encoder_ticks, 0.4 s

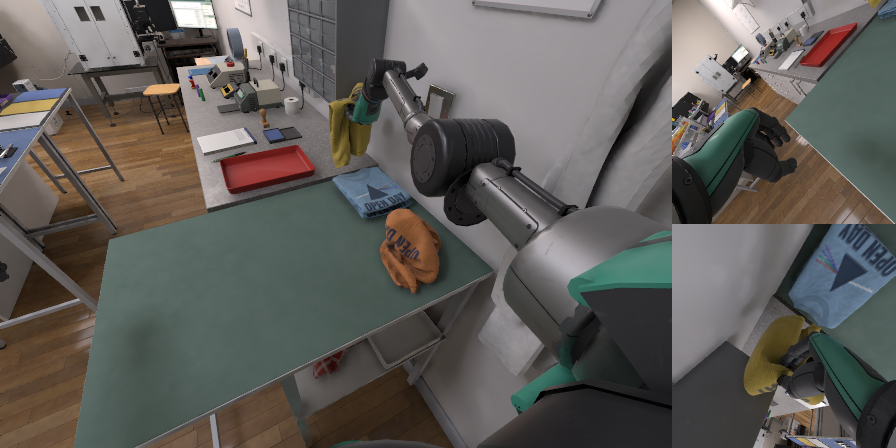R joints 79 16 6 20 4 -50 162, 792 -441 1165, 99 -9 -10, -11 -10 -99, 0, tips 12 41 123, 21 56 125, 4 58 125, -12 52 122, -28 53 110. L joints 13 57 1 112 63 -67 0, 498 330 1103, 16 -6 -98, -93 32 -17, 27, tips 15 -26 125, 21 -67 125, 4 -68 125, -13 -68 121, -28 -70 109. Torso joints 377. Base. Head -25 42. Camera 85 -35 1441, 66 -31 -68, -42 -91 1
2945,2227,2121,2272,2090,1474,3896,0,12,41,123,21,56,125,4,58,125,-12,52,122,-28,53,110,2201,2696,2062,3322,2770,1282,2052,27,15,-26,125,21,-67,125,4,-68,125,-13,-68,121,-28,-70,109,377,0,0,2048,1764,2526

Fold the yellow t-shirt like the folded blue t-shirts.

2943,2227,2121,2275,2090,1473,3896,0,18,68,110,20,40,118,5,48,121,-12,50,122,-28,53,110,2201,2696,2062,3323,2770,1282,2052,27,15,-25,125,21,-67,125,4,-68,125,-13,-67,121,-27,-69,109,377,0,0,2048,1765,2526
